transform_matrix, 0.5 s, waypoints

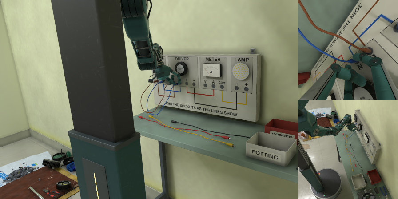R 616 210 1038, 66 -23 -72, 75 12 65, 33, tips 0 30 107, 20 11 153, -19 11 152. Base. Camera -594 -620 1357, 73 63 -26, 63 -77 -9
matrix: 0.066 0.752 0.656 0.616 0.965 0.121 -0.235 0.210 -0.256 0.648 -0.717 1.038; gripper: 0.033; thumb: 0.000 0.030 0.107; index: 0.020 0.011 0.153; middle: -0.019 0.011 0.152
base: 0.000 0.000 0.000

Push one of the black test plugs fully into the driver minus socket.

matrix: 0.031 0.653 0.757 0.577 0.975 0.147 -0.166 0.216 -0.220 0.743 -0.632 1.053; gripper: 0.032
